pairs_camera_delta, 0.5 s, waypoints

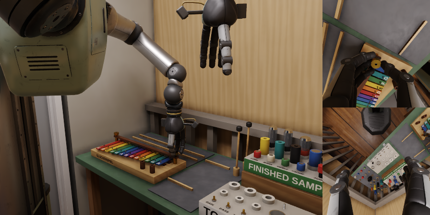R 133 -100 674, 2 97 23, -4 -23 97, 126, tips 0 -75 145, 23 74 147, 0 74 147, -23 74 147. L 55 174 1171, 3 97 24, -36 23 -90, 19, tips 0 18 145, 23 -10 145, 0 -18 147, -23 -10 144. Base. Camera 531, -3 -97 -24

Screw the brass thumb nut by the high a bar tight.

R: position x=+0 y=+0 z=+0 rotation rx=+0.1 ry=+0.0 rz=+0.0 | L: position x=+1 y=-1 z=+2 rotation rx=-0.3 ry=-11.0 rz=-2.1 grip=+4 thumb thumb_x=+0 thumb_y=+2 thumb_z=-1 index index_x=+0 index_y=-2 index_z=+0 middle middle_x=+0 middle_y=-3 middle_z=+0 ring ring_x=+0 ring_y=-2 ring_z=+0 | base forward=+0 left=+0 turn_left=+0.0
